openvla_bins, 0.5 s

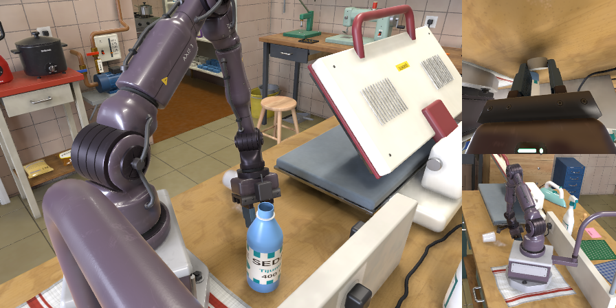R 63 149 733, 13 99 10, 91 -16 39, 31. Camera 533, -2 -87 -48

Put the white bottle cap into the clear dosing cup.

134 114 155 189 95 152 80
